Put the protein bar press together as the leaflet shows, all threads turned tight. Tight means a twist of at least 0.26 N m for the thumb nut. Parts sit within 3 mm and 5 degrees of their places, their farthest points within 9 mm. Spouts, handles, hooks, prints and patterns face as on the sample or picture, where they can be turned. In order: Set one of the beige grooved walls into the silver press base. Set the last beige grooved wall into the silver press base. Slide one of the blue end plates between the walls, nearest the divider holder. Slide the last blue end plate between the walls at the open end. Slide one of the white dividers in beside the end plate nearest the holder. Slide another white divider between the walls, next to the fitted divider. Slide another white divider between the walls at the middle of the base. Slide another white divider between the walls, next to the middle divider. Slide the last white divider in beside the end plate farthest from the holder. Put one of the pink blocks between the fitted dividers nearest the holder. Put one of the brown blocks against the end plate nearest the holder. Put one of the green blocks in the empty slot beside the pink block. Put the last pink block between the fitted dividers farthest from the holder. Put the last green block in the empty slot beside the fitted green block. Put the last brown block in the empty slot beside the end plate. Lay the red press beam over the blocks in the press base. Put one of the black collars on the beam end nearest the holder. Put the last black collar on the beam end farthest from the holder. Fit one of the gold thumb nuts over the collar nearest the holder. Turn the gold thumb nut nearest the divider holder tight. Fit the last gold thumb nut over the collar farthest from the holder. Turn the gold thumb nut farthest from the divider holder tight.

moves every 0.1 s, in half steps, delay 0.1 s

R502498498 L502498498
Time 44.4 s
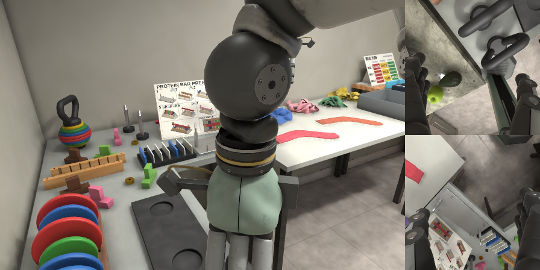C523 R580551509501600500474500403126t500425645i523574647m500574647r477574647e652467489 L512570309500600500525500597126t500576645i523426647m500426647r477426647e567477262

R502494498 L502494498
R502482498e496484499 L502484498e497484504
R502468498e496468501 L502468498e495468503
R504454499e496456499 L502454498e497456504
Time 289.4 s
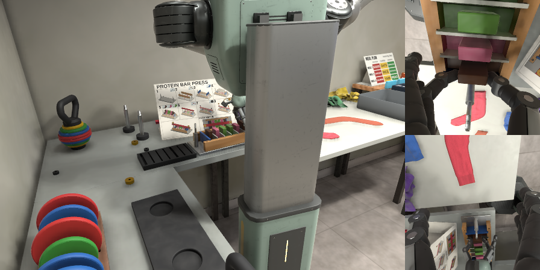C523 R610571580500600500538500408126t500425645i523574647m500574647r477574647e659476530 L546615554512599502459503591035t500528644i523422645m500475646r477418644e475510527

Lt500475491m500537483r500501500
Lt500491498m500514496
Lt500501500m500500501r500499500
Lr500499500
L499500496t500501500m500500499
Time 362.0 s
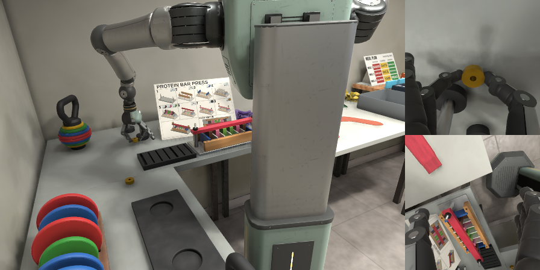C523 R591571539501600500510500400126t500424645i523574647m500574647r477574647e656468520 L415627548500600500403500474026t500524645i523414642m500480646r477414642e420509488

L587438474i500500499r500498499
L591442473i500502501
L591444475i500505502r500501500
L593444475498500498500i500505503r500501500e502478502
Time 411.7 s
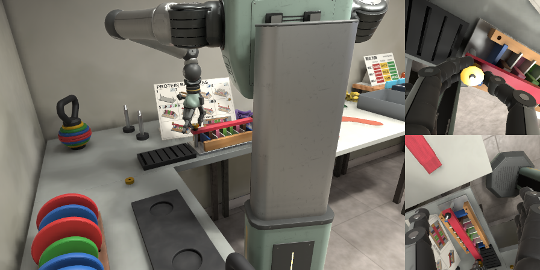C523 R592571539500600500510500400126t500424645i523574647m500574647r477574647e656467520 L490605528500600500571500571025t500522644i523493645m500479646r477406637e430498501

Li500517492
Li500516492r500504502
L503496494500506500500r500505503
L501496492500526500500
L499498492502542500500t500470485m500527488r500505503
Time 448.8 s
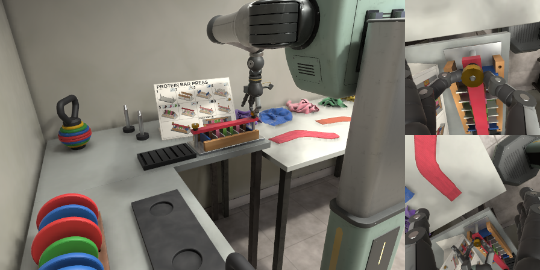C523 R624571556500600500492500400126t500424645i523574647m500574647r477574647e692474546 L561604561499600500511500401025t500523644i523405636m500480645r477402633e519506506

L501496496500608500500i500504503m500535482r500507505
L501496496500608498500t500476490i500505503m500534483r500507504e512468504
L501496496500606500500t500477490i500503502r500507504
L501496496500606500500i500502501r500505503
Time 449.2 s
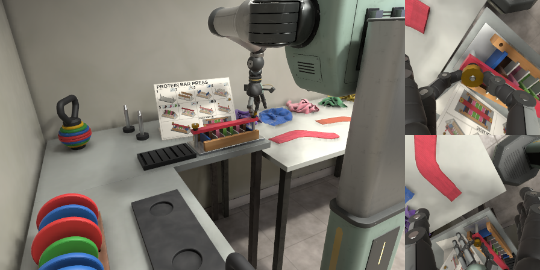C523 R624571556500600500492500400126t500424645i523574647m500574647r477574647e692474546 L561604561499600500436499423025t500522644i523410639m500480645r477411640e520499507

L501496496500608500500i500503502m500533484r500506503
L501496496500608500500e524472503
L501496496500606500500i500503502
L501496496500606500500r500504502e512490502
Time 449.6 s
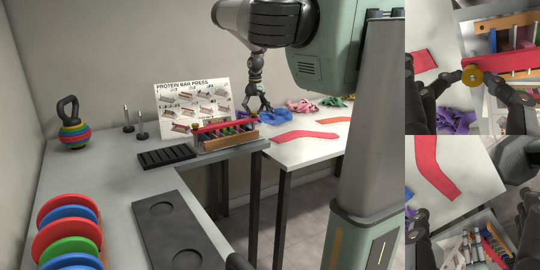C523 R623571556500600500492500400126t500424645i523574647m500574647r477574647e692474546 L561604561499600500400499492025t500522644i523413641m500480645r477418643e524493508

L501496496500604500500e502500500
L501496496500608500500e500504500
L501496496500608500500e500504500
L501496496500606500500e502500500
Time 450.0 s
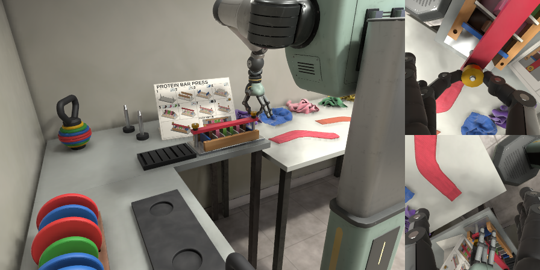C523 R623571556500600500492500400126t500424645i523574647m500574647r477574647e692474546 L561604561499600500425499566025t500522644i523415642m500480646r477422645e525491508

L501496496502606500500e502498500
L501496496502606500500e500502500
L501496496500606500500e502508502
L501496496500606500500e508506503
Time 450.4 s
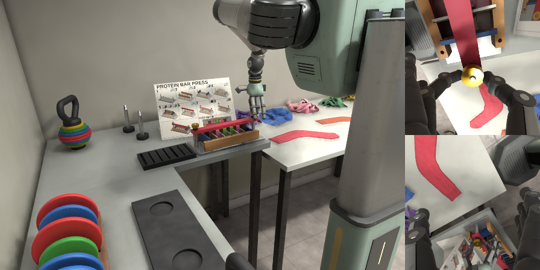C523 R624571556500600500492500400126t500424645i523574647m500574647r477574647e692474546 L561604561499600500495500600025t500522644i523415642m500480646r477422645e525491507

L501496496500606500500e504498501
L501496496500606500500e504502501
L501496496500608500500e500504500
L501496496500608500500e500502500
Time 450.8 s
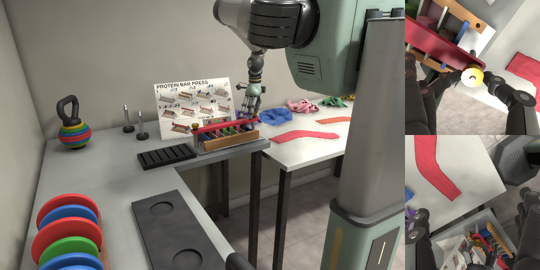C523 R624571556500600500492500400126t500424645i523574647m500574647r477574647e692474546 L561604561499600500568501574025t500522644i523415642m500480646r477422645e525491508

L501496496500604498500e502498500
L501496496500606498500e500502500
L501496496502606500500e502512502
L501496496502604500500t500480492i500499499m500530486
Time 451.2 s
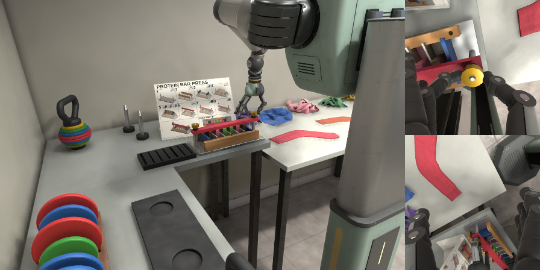C523 R624571556500600500492500400126t500424645i523574647m500574647r477574647e692474546 L561604561499600500600501502025t500522644i523415642m500479646r477422645e525491508

L501496496500590500500t500491497i500499500m500515495
L501496496500570500500t500501500i500499500m500501500
L501496496500542498500m500499500
L501496496500516498500t500501500i500501501
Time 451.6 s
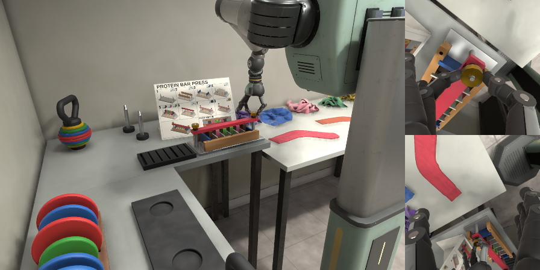C523 R624571556500600500492500400126t500424645i523574647m500574647r477574647e692474546 L561604561499600500580501440027t500523644i523413642m500478646r477422645e527488508

Lt500501500
Lt500502500m500500499
Lt500506500i500497498m500496499r500495498
Lt500506500i500490493m500494500r500486492
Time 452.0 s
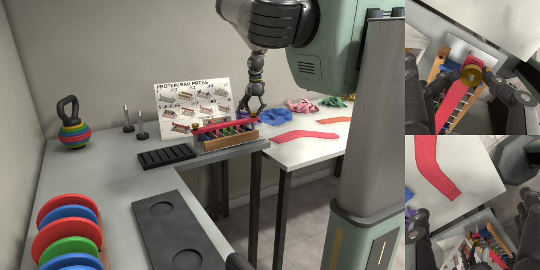C523 R624571556500600500492500400126t500424645i523574647m500574647r477574647e692474546 L561604561500600500575500434030t500524644i523415642m500476646r477422645e527487508

Lt500505500i500491494r500486492
L497500495500494500500i500493495r500487492
L497500495500476500500t500502500i500493495m500499500r500488491
L498498498500452500500r500491493
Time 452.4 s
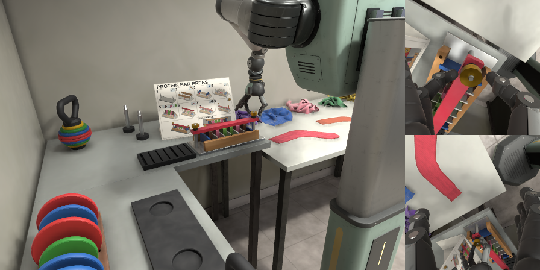C523 R624571556500600500492500400126t500424645i523574647m500574647r477574647e692474546 L561604560499600500576500436041t500530644i523406636m500471646r477407637e527488508

L498498498500424500500i500496496r500496496
L498498498500404500500i500495495r500496496
L498498498500396500500r500497497
L498498498500392500500
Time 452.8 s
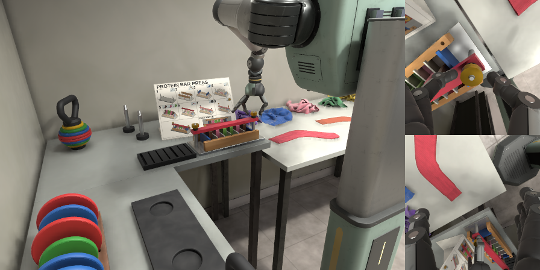C523 R624571556500600500492500400126t500424645i523574647m500574647r477574647e692474546 L561604560500600500598500483042t500531644i523401632m500470646r477400631e524492507

L499498496500392500500
L499498496500392500500
L498498498500394500500
L500500498500394500500
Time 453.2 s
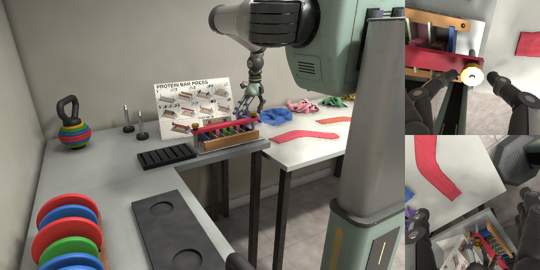C523 R624571556500600500492500400126t500424645i523574647m500574647r477574647e692474546 L561604560500600500581500559042t500531644i523398629m500470646r477398629e520499507

L501500496500394502500e504520499
L499498496500394502500e508506503
L501496496500396500500e504502499
L498496498500394498500e502498500
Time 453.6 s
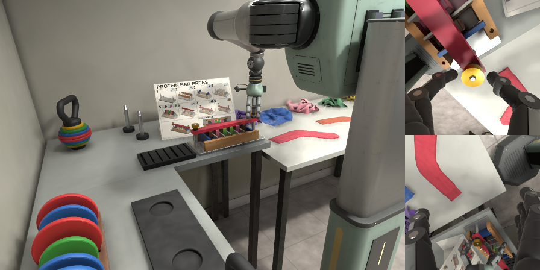C523 R624571556500600500492500400126t500424645i523574647m500574647r477574647e692474546 L561604560499600500514500599042t500531644i523398629m500470646r477398629e519503507

L499500496500394500500e504506499
L499498496500394500500e504504501
L501500496500394500500e506504501
L498498498500394500500e506502503
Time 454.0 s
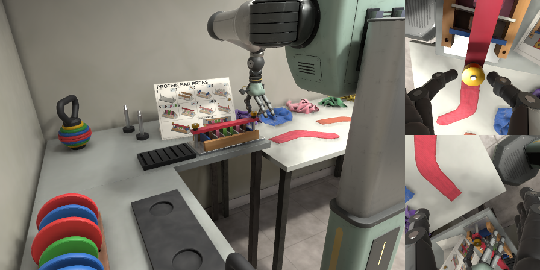C523 R624571556500600500492500400126t500424645i523574647m500574647r477574647e692474546 L561604560499600500439500579042t500531644i523398629m500470646r477398629e519504507

L499498496500392500500e506500503
L498496498500396500500e506496499
L499498496500394500500e506500501
L499498496500394498500e502500502
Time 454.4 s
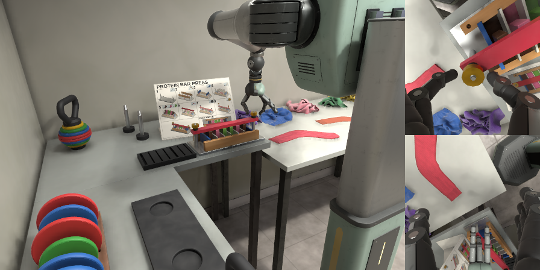C523 R624571556500600500492500400126t500424645i523574647m500574647r477574647e692474546 L561604560499600500401499511042t500531644i523398629m500470646r477398629e520503507

L500498498500392498500e502504500
L498500498500394500500e506504501
L499498496500396500500e504504503
L498496498500394500500e504502501
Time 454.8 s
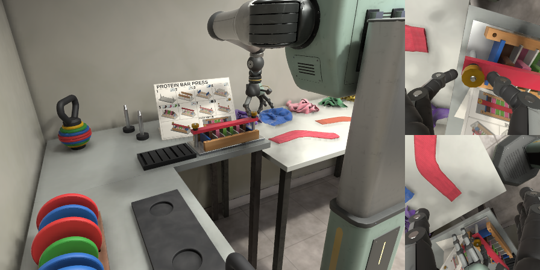C523 R624571556500600500492500400126t500424645i523574647m500574647r477574647e692474546 L561604560499600500423499437042t500531644i523398629m500470646r477398629e519504507

L499500496500392500500e506500501
L499498496500394500500t500499500m500501500
L501498496500394500500t500495500m500505500e502520500
L499500496500396500500t500492500m500508500
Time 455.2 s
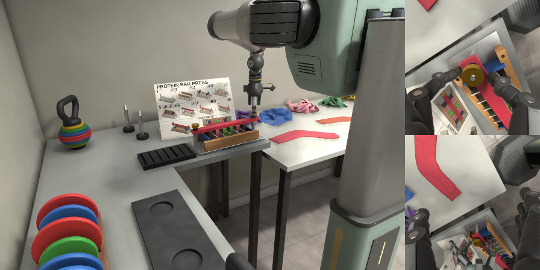C523 R624571556500600500492500400126t500424645i523574647m500574647r477574647e692474546 L561604561499600500491500400042t500531644i523398629m500470646r477398629e519504507

L498498498502420500500t500499500m500501500
L498498498500450500500t500491498i500501501m500514496r500502502
L498498498500494500500t500480493i500503503m500530487r500505504
L501498496500538500500t500469486i500505504m500543476r500506505
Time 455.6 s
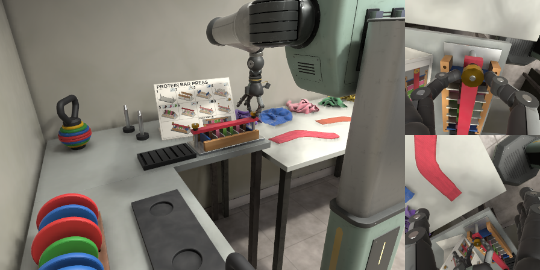C523 R624571556500600500492500400126t500424645i523574647m500574647r477574647e692474546 L561604561499600500549500413031t500526644i523398629m500477646r477398630e518508506

L501498496500576500500t500469485i500506505m500542475r500506505e510478503
L501498496500598500500t500469485i500506505m500543475r500506505
L501496496502606500500i500506505r500507505
L501496496500606498500t500470486i500507505r500507505e509470505
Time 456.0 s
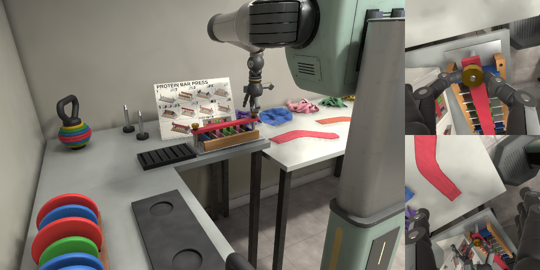C523 R624571556500600500492500400126t500424645i523574647m500574647r477574647e692474546 L561604561499600500503500400025t500522644i523404634m500480645r477405635e519505507

L501498496500606500500i500507504r500507504
L501498496500606500500i500507504r500507504
L501496496500606500500i500507504r500506503e516468504
L501498496500606500500i500507504m500542475r500506503
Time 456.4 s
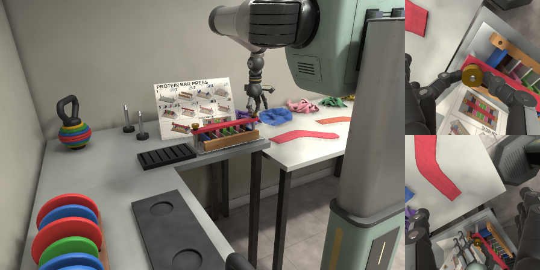C523 R623571556500600500492500400126t500424645i523574647m500574647r477574647e692474546 L561604560499600500431499428025t500522644i523412640m500480645r477414641e521498507

L501498496500606500500i500507504r500506503
L501496496500606500500t500471486i500506503m500542476r500505502
L501498496500606500500e514494502
L501498496500606500500e506502501
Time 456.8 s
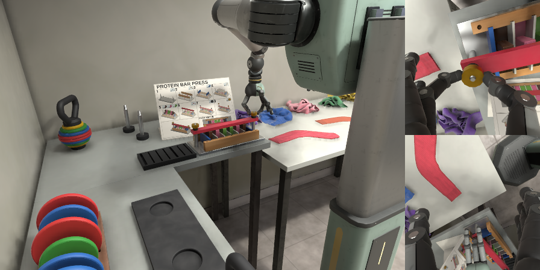C523 R624571556500600500492500400126t500424645i523574647m500574647r477574647e692473546 L561604560499600500400499500025t500522644i523420644m500480645r477420644e524492508

L501496496500606500500e504502501
L501498496500606500500e502504500
L503498496502606500500e502502500
L503498496502606500500e504500501
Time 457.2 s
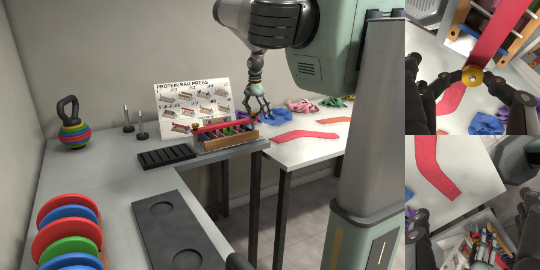C523 R623571556500600500492500400126t500424645i523574647m500574647r477574647e692474546 L561604560499600500430500572025t500522644i523422645m500480645r477422645e524492508

L503498496500606500500e506506503
L503498496500608500500e504508503
L503498496500606500500t500471487m500541477e506504503
L501498496502606500500e502500500
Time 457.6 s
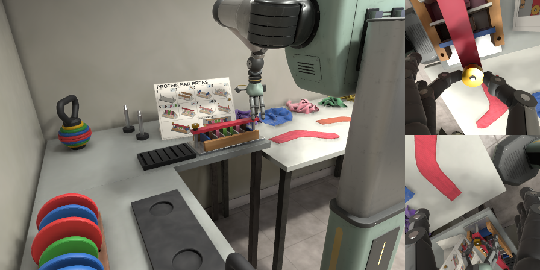C523 R623571556500600500492500400126t500424645i523574647m500574647r477574647e692474546 L561604561499600500503500600025t500522644i523422645m500480645r477422645e525492508

L501498496502606500500e502504500
L501498496500606500500e500504500
L501498496500606500500e502502500
L501498496500608500500e502500500
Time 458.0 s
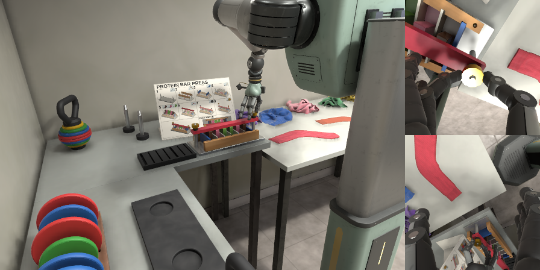C523 R624571556500600500492500400126t500424645i523574647m500574647r477574647e692474546 L561604561499600500573501568025t500522644i523422645m500480645r477422645e525491508

L501498496500606500500e504506503
L501498496500606498500t500473487m500540477e502508502
L501498494500606498500
L501498494500602500500e514484500
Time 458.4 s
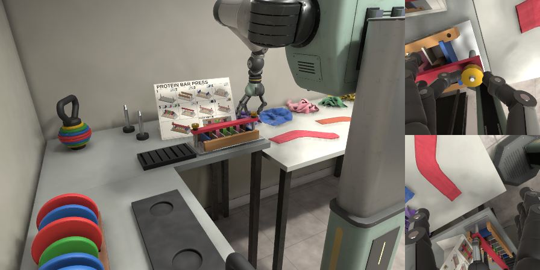C523 R624571556500600500492500400126t500424645i523574647m500574647r477574647e692474546 L561604561499600500600501494025t500522644i523422645m500479645r477422645e525491508

L501498496500580500500
L501498496500556498500
L501498494500530498500
hold
